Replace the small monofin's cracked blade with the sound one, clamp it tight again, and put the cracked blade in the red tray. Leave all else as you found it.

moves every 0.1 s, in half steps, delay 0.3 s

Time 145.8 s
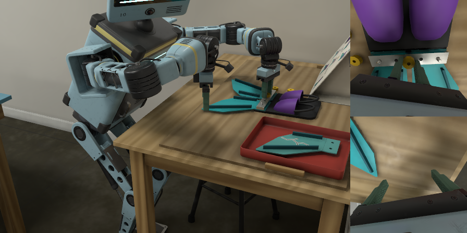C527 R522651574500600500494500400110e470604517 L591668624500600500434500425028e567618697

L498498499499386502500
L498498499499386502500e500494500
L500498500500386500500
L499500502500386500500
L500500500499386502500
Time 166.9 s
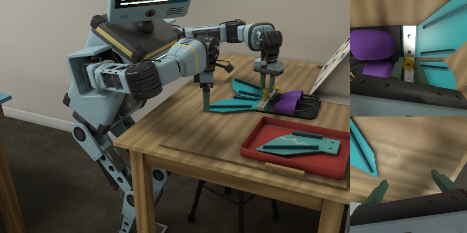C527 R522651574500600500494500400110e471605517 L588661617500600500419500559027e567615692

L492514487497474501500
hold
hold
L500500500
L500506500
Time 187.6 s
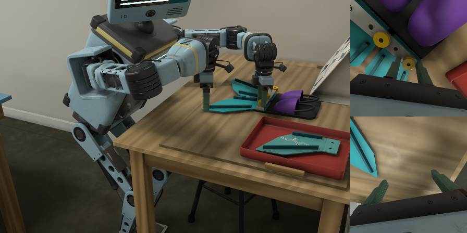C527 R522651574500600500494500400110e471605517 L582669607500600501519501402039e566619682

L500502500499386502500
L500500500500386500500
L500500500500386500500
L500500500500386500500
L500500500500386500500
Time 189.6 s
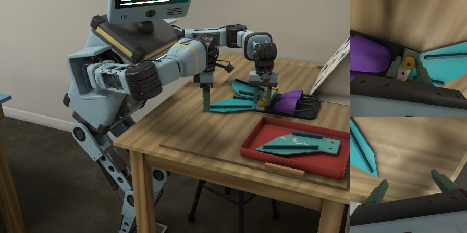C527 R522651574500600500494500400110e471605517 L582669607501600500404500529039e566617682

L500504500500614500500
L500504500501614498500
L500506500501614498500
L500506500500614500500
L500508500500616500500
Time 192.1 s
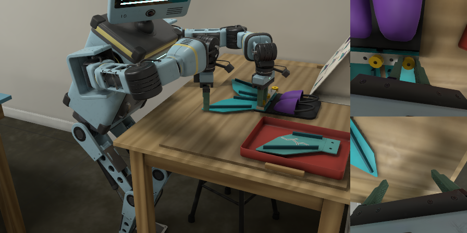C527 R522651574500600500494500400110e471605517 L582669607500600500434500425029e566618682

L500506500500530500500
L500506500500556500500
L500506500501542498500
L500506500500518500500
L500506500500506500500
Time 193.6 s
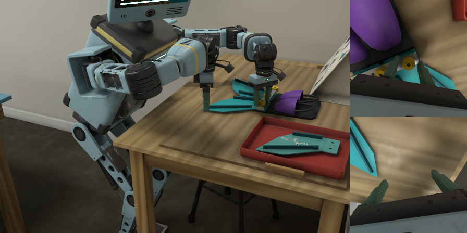C527 R522651574500600500494500400110e471605517 L582669608500600500412500453046e566619682

L535490566499392502500
L536496569500390500500
L534500568500390500500
L534500568500390500500
L534500568500390500500
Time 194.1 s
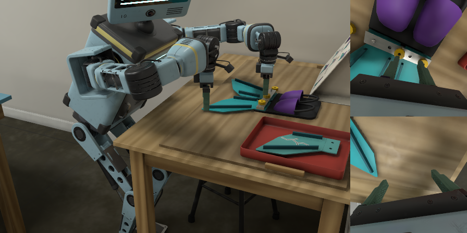C527 R522651574500600500494500400110e471605517 L589661620500600500484500401046e567614691

L534500568500392500500
L534500568499392502500e492496548
L533500570499390502500e490496549
L536500569500390500500e489500547
L535504566500392500500e488500542
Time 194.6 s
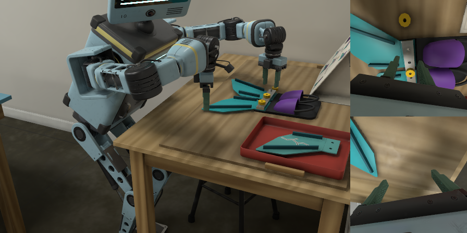C527 R522651574500600500494500400110e471605517 L598661638500600500576500435046e566615706

L528512556500400500500
L521522543500412500500
L511518525500446500500
L504504508
hold
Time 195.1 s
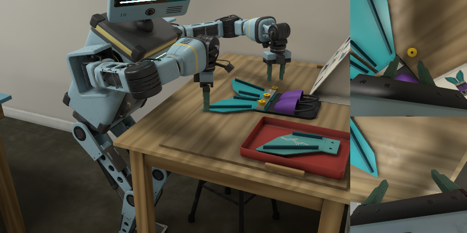C527 R523651574500600500494500400110e471604517 L607662655500600500596500527046e564615717

hold
hold
hold
L500528500500468500500
L500554500500442500500
L501556503500458500500
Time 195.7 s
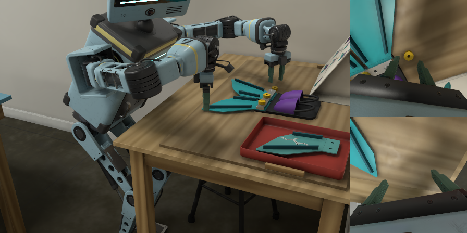C527 R522651574500600500494500400110e471605517 L608664657500600500591500542046e563616719

L501538503500484500460
L500520500500498500460
L500506500500500500460
L500500500500500500471
hold
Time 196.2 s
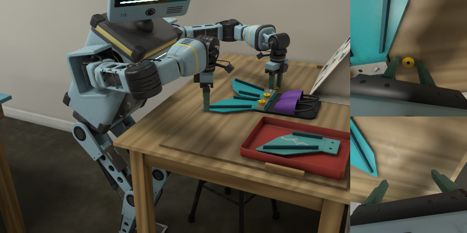C527 R523651574500600500494500400110e471605517 L608674657500600500575500566042e563620720

hold
L500482500500470500500
L500464500500438500500
L499454497500418500500
L497458497499408502500e502480494
L496460492500402500500e499478496
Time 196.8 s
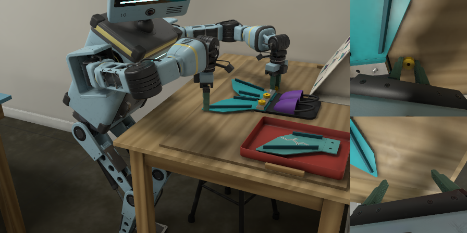C527 R523651574500600500494500400110e471605517 L608674657500600500569500572028e563620720

L492466485500402500500e501480492
L488476473500402500500
L484488467499400502500
L483494463499400502500
L481498462500402500500
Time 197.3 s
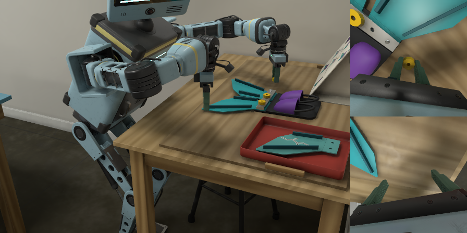C527 R523651574500600500494500400110e471604517 L607662655500600500492500600028e563615718

L481502462500402500500
L483504463498402499500
L485512470497402501500e503496484
L489518477499410502500
L494512487500444500500
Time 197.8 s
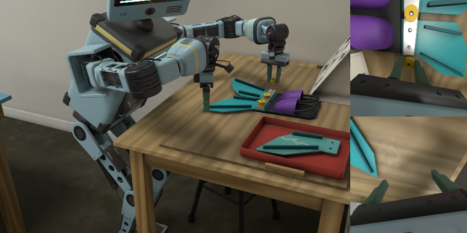C527 R522651574500600500494500400110e471604517 L602661646500600501415500553028e565614712

L497506495500480500500
L500500500
hold
Re502508501 Le503512499
L500506500
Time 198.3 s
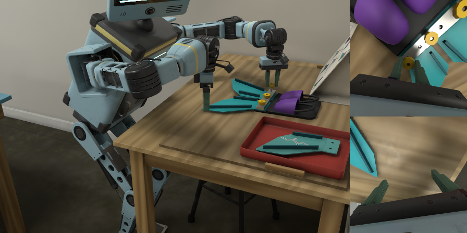C527 R522651574500600500494500400110e471604517 L599664640500600500400500494028e565614709

L499510502
L502506501
L500514500
L500516500
L500516500
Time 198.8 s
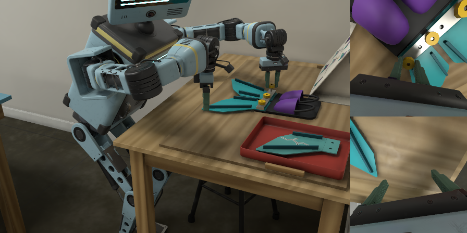C527 R522651574500600500494500400110e471605517 L600664641500600500400500495028e566616709

L500512500
hold
hold
L500504500500546500500
L500504500500594500500
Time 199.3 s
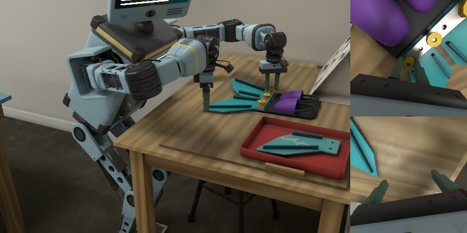C527 R522651574500600500494500400110e471605517 L600668640500600500400500495028e566618709

L500506500500614500500
L502506501501616498500e499498502
L502506501501616498500
L502506501501614498500
L502506501501614498500
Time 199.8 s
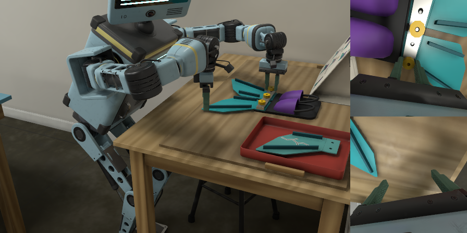C527 R522651574500600500494500400110e471605517 L599668640500600500418500557028e566618709

L502506501501616498500
L502506501501616498500
L502506501501616498500e499498504
L502506501501616498500
L502506501501616498500
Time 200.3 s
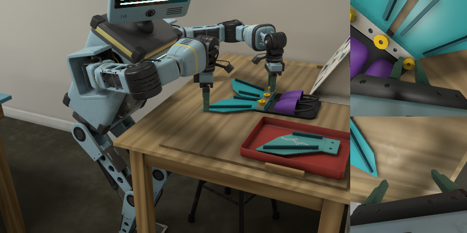C527 R522651574500600500494500400110e471605517 L599668641500600500510500600028e566618709

L502506501500616500500
L502506501500614500500
L500506500501614498500
L500506500501616498500e499500502
L500506500501616498500
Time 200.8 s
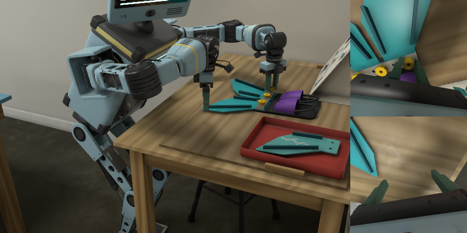C527 R522651574500600500494500400110e471605517 L599668641500600500592500539028e566619709

L500506500501616498500
L500504500501616498500
L500504500501616498500
L500504500501616498500e499496502
L500504500501616498500
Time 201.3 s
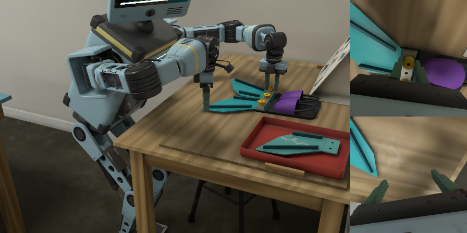C527 R522651574500600500494500400110e471605517 L600668641500600500579500439028e566619710

L500504500501616498500
L500504500501616498500
L500504500501608498510
L500504500500538500500
L500502500500450500500
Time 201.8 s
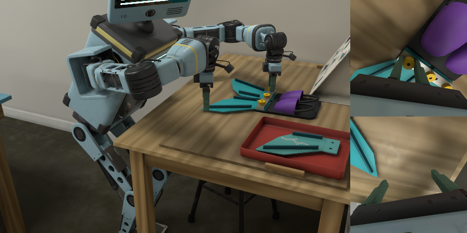C527 R522651574500600500494500400110e471605517 L600668641500600500484500401028e566619709

L500498500500400500500e500492500
L500496500498388499500
L500496500498386499500
L500498500499384502500
L500500500499384502500
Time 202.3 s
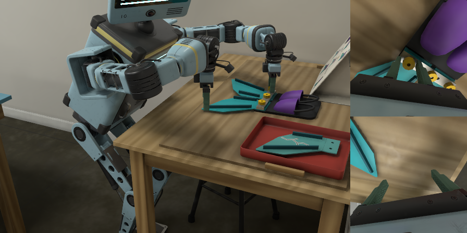C527 R522651574500600500494500400110e471605517 L600668641500600501500501400038e566619709

L500500500500386500500e500496500
L500500500500386500500
L500498500498386499500
L500500500497386501500
L500500500499386502500e501498498
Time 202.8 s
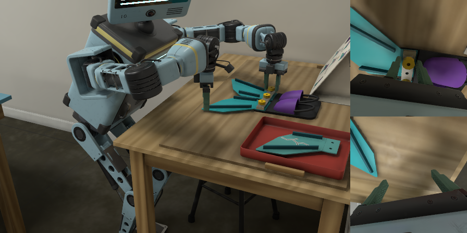C527 R522651574500600500494500400110e471605517 L600668641500600501588500453038e566619709

L500502500500386500500
L500500500500386500500
L500500500499386502500
L500500500499386502500e501496498
L500500500500386500500
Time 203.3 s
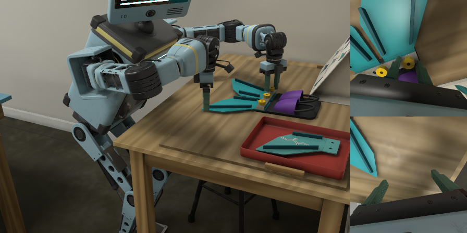C527 R522651574500600500494500400110e471605517 L600668641500600500584500554038e566618709

L500500500500386500500
L500500500500386500500
L500500500500386500500e501496498
L500500500500386500500
L500500500499386502500
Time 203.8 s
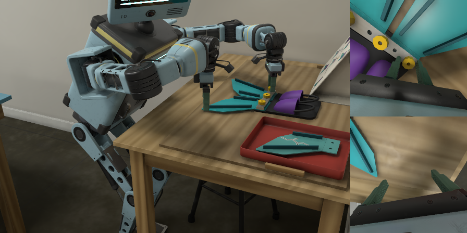C527 R522651574500600500494500400110e471605517 L600668641500600500493500600038e566618709

L500500500499386502500
L500500500500386500500e501496498
L500500500500388500462
L500500500500446500500
L500500500500536500500
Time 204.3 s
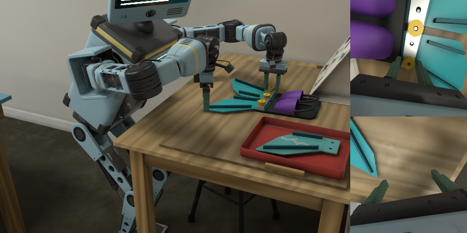C527 R522651574500600500494500400110e471605517 L600668641500600500409500542038e566618709

L500500500500596500500
L500502500500612500500e500498500
L500502500500614500500
L500504500501614498500
L500506500501614498500
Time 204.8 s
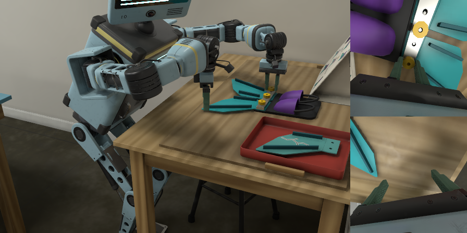C527 R522651574500600500494500400110e471605517 L600668641500600500413500550029e566618709

L500506500500614500500
L500508500501614498500e499498504
L500508500501616498500
L500508500500616500500
L500506500500614500500
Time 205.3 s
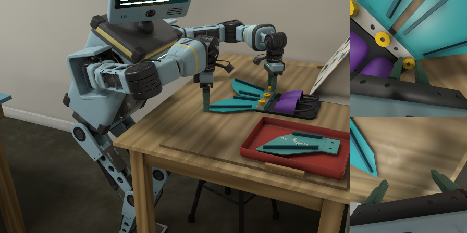C527 R522651574500600500494500400110e471605517 L600668641500600500501500600029e566619709

L500506500501614498500
L500506500501614498500
L500506500501614498500
L500506500501614498500e500496500
L500506500501614498500
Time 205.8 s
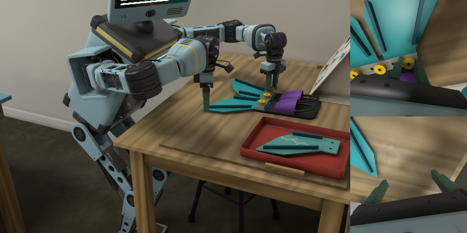C527 R522651574500600500494500400110e471605517 L600668640500600500588500547029e566619709

L500506500501614498500
L500506500501614498500
L500506500501614496500
L500506500499616497500
L500506500499616497500e498498506
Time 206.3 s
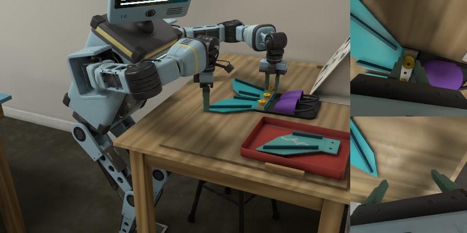C527 R522651574500600500494500400110e471605517 L600668640499600500584501445029e566618709

L500506500499614497500
L500506500500614500500
L500506500500614500500
L500506500500592500500
L500506500500548500500
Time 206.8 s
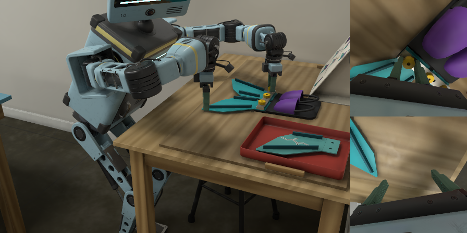C527 R522651574500600500494500400110e471604517 L599668641500600500492500400029e566618709

L500506500500514500500
hold
hold
L500504500500452500510
L500504500500404500500
